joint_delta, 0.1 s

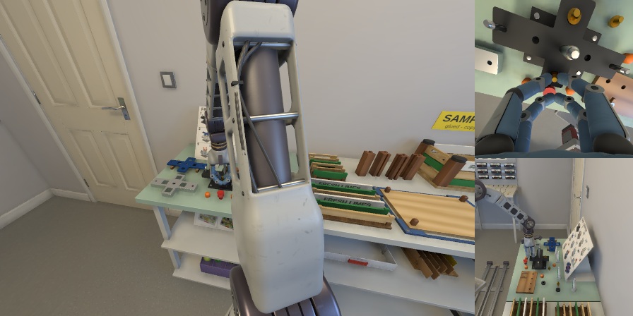R joints 37 21 117 -2 42 99, 687 -286 73, -1 -2 -100, -70 -71 2, 5, tips 18 -9 147, 18 12 147, -18 6 145, -18 -5 146. Torso joints 315. Base. Head -52 31. Camera 295 119 511, 52 -68 -51, -79 -61 0

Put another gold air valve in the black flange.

R500503501500496500495t500510496i500485494m500489495r500512495 B500500500
